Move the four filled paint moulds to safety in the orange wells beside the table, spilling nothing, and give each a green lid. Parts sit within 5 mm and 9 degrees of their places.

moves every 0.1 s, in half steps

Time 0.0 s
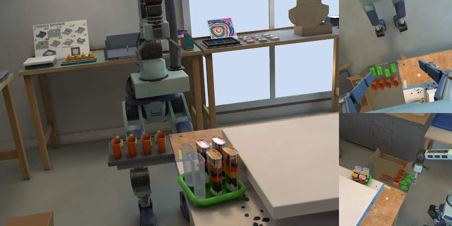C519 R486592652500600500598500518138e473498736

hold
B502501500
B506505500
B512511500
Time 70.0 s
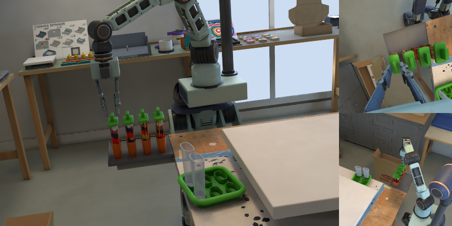C519 R440610596500600500599500513032e510517643

R496418520500500500525e510480522
R495416530
R497434530501500498521
R497454524
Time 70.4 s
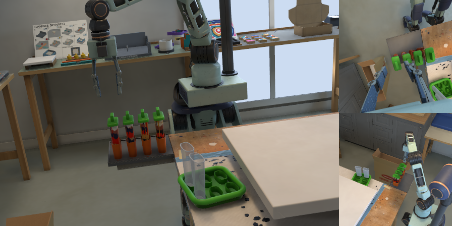C519 R440594602500600500599500513060e512513649

R498476512
R499490504
hold
hold
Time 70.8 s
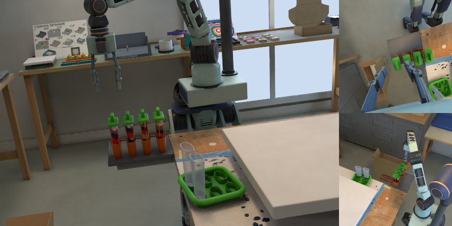C519 R439592603500600500599500513060e512512651

hold
hold
hold
hold
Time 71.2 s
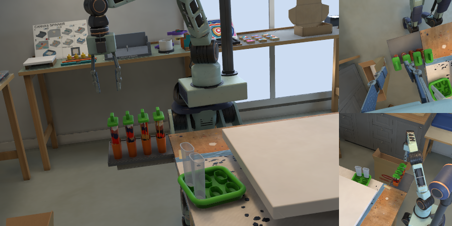C519 R439592603500600500599500513060e512512651

hold
hold
hold
hold
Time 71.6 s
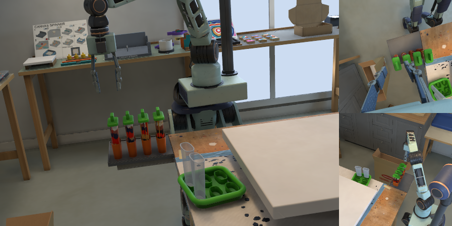C519 R439592603500600500599500513060e512512651

hold
hold
hold
hold
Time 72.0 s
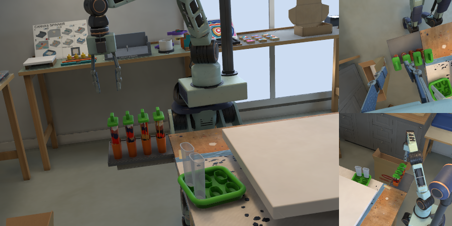C519 R439592603500600500599500513060e512512651

done
